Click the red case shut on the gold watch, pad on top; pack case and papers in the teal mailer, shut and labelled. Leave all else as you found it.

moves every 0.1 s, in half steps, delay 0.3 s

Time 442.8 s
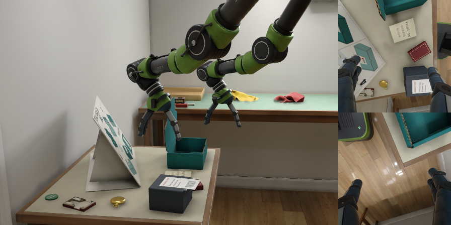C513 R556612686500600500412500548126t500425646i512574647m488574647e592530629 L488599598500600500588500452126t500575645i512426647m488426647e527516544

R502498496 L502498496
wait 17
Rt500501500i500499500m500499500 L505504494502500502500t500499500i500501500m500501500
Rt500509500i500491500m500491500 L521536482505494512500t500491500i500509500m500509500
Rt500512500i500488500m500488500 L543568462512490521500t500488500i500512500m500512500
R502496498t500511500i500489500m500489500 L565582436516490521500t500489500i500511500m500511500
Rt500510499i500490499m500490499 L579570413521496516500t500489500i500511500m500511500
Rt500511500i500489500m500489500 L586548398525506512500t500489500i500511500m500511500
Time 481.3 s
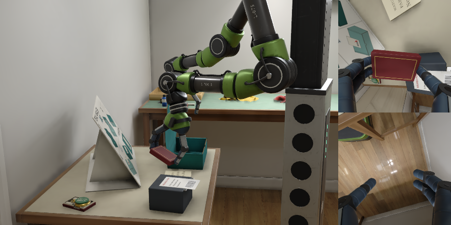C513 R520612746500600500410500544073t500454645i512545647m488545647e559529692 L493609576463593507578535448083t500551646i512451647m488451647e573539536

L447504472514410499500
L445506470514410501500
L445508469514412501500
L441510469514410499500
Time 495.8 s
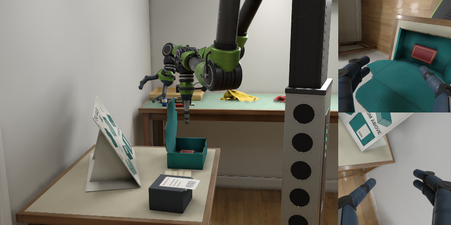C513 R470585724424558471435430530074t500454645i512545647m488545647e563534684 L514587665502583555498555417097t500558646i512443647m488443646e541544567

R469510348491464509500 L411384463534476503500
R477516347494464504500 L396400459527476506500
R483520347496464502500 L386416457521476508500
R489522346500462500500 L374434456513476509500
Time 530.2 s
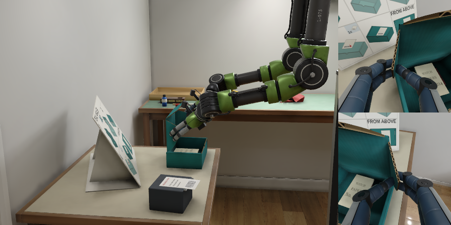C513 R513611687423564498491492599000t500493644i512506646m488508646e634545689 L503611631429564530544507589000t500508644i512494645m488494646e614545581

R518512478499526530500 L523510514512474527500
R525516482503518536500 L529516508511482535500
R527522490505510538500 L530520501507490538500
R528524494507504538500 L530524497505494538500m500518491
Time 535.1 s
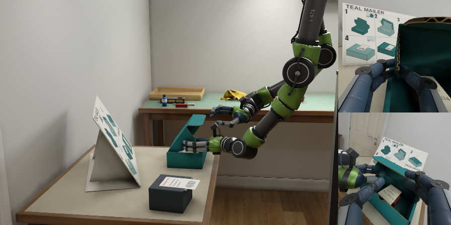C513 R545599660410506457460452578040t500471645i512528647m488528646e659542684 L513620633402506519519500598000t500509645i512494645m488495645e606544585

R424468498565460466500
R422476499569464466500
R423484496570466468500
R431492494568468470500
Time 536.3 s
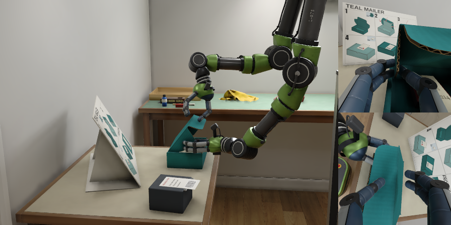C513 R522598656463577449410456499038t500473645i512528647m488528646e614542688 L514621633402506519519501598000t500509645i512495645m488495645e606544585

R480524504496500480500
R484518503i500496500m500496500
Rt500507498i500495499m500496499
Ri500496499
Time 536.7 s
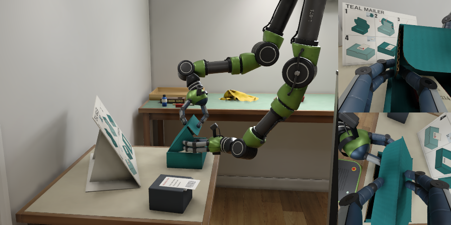C513 R520605657478581446403474501041t500470646i512528647m488528646e600538688 L513621633402506519519500598000t500509645i512495645m488495645e606544585

hold
Rm500497500
Rt500504500
R500500500500500500500
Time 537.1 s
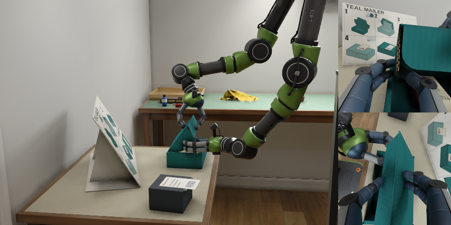C513 R518607657483581445402480501036t500472645i512524646m488526646e594535688 L513621633402506519519500598000t500509645i512495645m488495645e606544585

hold
hold
Rm500497499
hold
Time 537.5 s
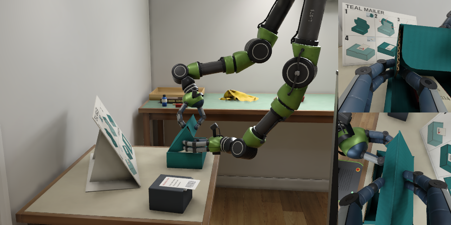C513 R518607657483582445402480501035t500472645i512524646m488526646e594535688 L513621633402506519519501598000t500509645i512495645m488495645e606544585

Lt500488494i500508497m500510496
Lt500499500i500501500m500501500
Lt500502500i500499500m500499500
Lt500502500i500497500m500497500
Lt500503499i500496499m500497499
Lm500497499
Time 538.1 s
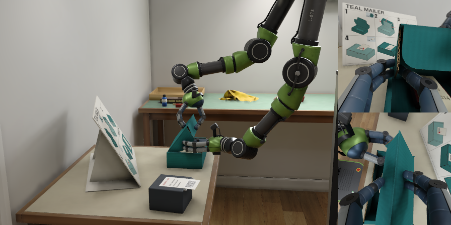C513 R518607657483582445402480501035t500472645i512524646m488526646e593535688 L513621633402506519519500598000t500510645i512494646m488494646e606544585

hold
Li500499500
hold
hold
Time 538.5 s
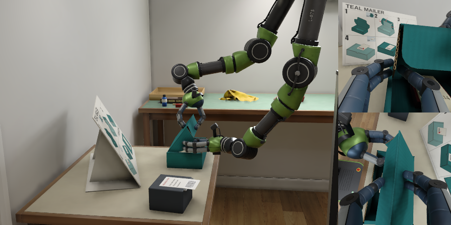C513 R518607657483582445402480501035t500472645i512524646m488526646e593535688 L513621633402506519519500598006t500513645i512490645m488489646e606544585

hold
hold
L504498500m500501500
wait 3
Lm500502499
hold
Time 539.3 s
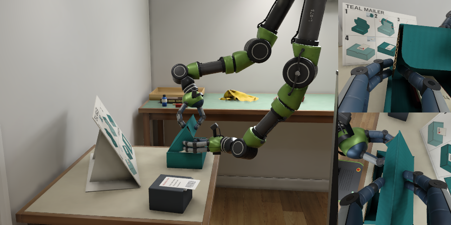C513 R518607657483582445402480501035t500472645i512524646m488526646e593535688 L514621633402506519519500598007t500514645i512489645m488489646e607544585

hold
L528498496
L555494487
L578490469
L582482449m500503499
Rt500505499i500498500m500496500 L582474425i500499501m500498501
R502502500502500504500 L574468405498500504500t500505501i500494501m500493501
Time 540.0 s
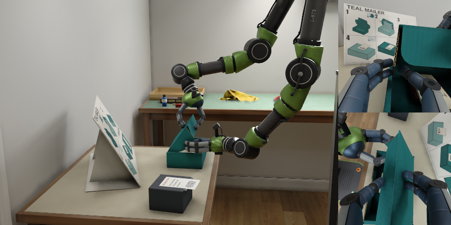C513 R518607657483581445402480501035t500473645i512524646m488525646e593535688 L517620632402506519519500598007t500514645i512489645m488489646e610545583

R512514497503500516500m500495499 L560474397485500509500i500494501m500492501
R524526496507500532500 L541486396467500517500
R534536493508500544500 L521502398448500522500t500502500
R536540493508500549500i500498500 L507514395432500526500i500498500
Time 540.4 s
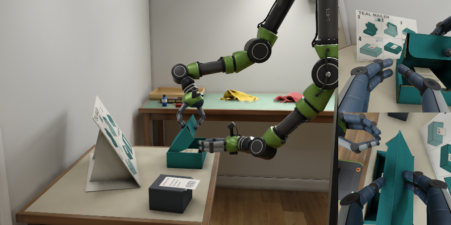C513 R518607657482582445402479501034t500473645i512524646m488526646e595535688 L531616619402505519519501598012t500516645i512486646m488487646e633543575

R534544495508502551500m500496500 L497520390422500525500t500501500
R532546495508502551500 L490522382417502519500
R528548496508500551500 L486522377415504511500m500499500
R524546496510500547500t500503500m500497500 L485522373414506505500
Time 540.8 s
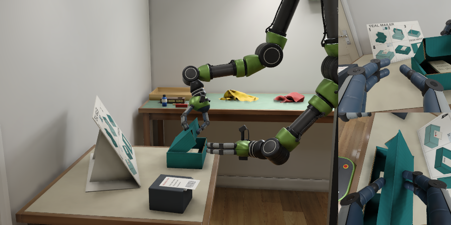C513 R521612656467579448408461499033t500474645i512523646m488525646e607541688 L535616605402499519518526595018t500519645i512483646m488483646e638543582

R518534496507500534500t500501500i500499500m500499500 L485520369414510499500
R514518497503500516500t500499500i500501500m500501500 L487520365415512493500
R510506499500500502500t500498500i500502500m500502500 L482518359415514489500
R508502499500500496500t500497500i500503500m500502500 L476516354415516489500
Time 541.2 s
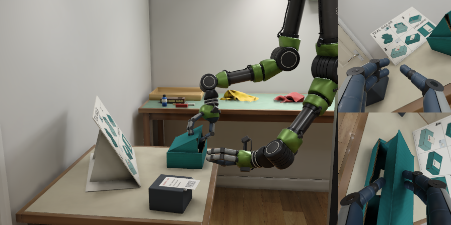C513 R526620656444568452424435497034t500474645i512523646m488526646e627545688 L533620583403501523516572567020t500519645i512482646m488482646e631543591

R506502499499500494500 L467516352415520493500
R506500499499500492500 L464514359420522499500
R508502499497500492500t500498500 L471510400442516501500
R508502499497500490500t500495500i500505500m500502500 L483506445
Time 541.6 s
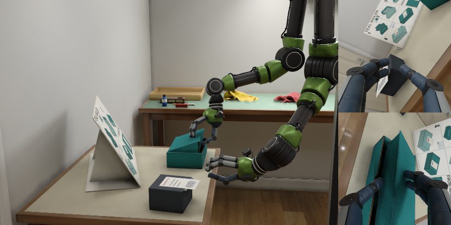C513 R527621655442566453426433496040t500471645i512527647m488530646e628545688 L530623560405517527524594525020t500519645i512482646m488482646e624544588

R512502499496500482500t500494500i500506500m500503500
R512500501495500470500t500495500
R512500501492500454500t500496500i500502500m500501500 L500496500498500500500
R510502499489500443500t500499500
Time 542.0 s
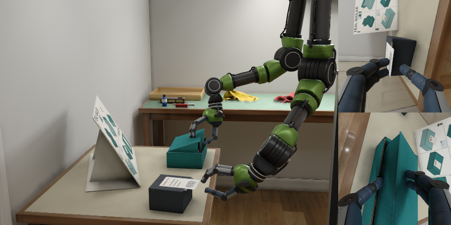C513 R528622655446569452422437497046t500468645i512530647m488533647e626544688 L525626544408526529525597494020t500519645i512482646m488482646e619545583

R508508499489500441500t500501500 L500498500
R506512499489500447500t500502500m500495499
R506516499492498456500
R506518499493498468500m500494499
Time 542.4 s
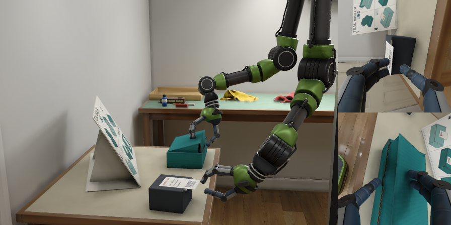C513 R530622655464578449409458500055t500464645i512533647m488538647e613542688 L525625544408526529525597493020t500519645i512482646m488482646e619545583

R508514499496500478500m500493500
R506504501499500490500t500504500i500496500m500494500
R509482511502502506500t500505500i500495500m500495501
R510462525504506518500i500495500m500495500
